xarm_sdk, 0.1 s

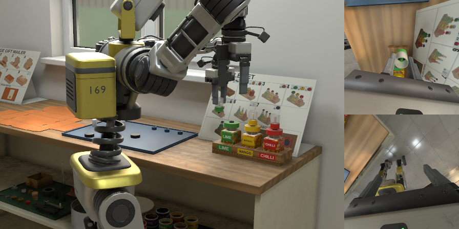R 279 -197 1180, 0 0 -100, 0 -100 0, 110. L 479 267 1035, 0 0 -100, 95 33 0, 31. Base. Camera -405 -1454 1427, 37 90 -23, 93 -37 1
right.set_servo_cartesian([279.2, -196.7, 1179.7, -179.9, -0.1, -0.1])
right.set_gripper_position(850)
left.set_servo_cartesian([478.8, 266.7, 1035.3, -179.8, -0.2, 109.0])
left.set_gripper_position(236)
base.move(0.0, 0.0, 0.0)

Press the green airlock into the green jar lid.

right.set_servo_cartesian([279.1, -196.8, 1179.5, -179.9, -0.1, -0.1])
left.set_servo_cartesian([494.7, 218.0, 1044.3, -179.9, 0.0, 109.0])
left.set_gripper_position(168)
base.move(-0.1, 0.0, 0.0)
